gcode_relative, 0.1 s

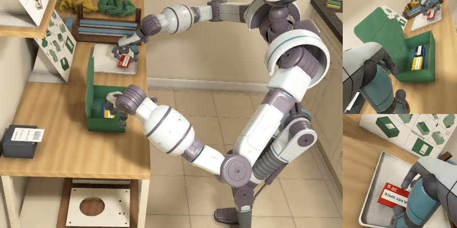R 705 -407 44, 2 -1 -100, 97 -25 2, 28, tips 24 25 136, 24 91 138, 9 56 79. L 736 223 153, 8 -15 -99, -48 86 -17, 23, tips 24 -28 133, 25 -89 135, 9 -54 93. Base. Camera 722 1582 1246, -12 -78 -61, -99 7 11

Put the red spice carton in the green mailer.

T1 G91 G1 X-0.1 Y0.0 Z5.0 A0.0 B0.0 C0.0 S13.0
T2 G91 G1 X0.0 Y0.0 Z0.0 A0.0 B0.0 C0.0 S23.7
